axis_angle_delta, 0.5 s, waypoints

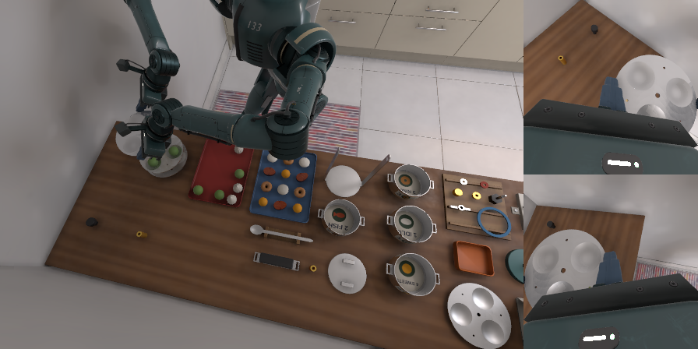R 531 -16 217, 65 -26 -71, -36 -93 1, 0. L 592 153 219, 67 -21 -71, -32 -95 -2, 0. Base. Camera 428 633 833, -15 -34 -93, -84 53 -6

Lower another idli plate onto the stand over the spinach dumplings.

right position: 0.2 0.6 -0.9; rotation: 0.66 -0.34 0.66 1.6; gripper: 0.0
left position: -0.2 -0.9 -1.0; rotation: -0.71 -0.06 -0.71 1.4
base: 0.0 0.0 0.0
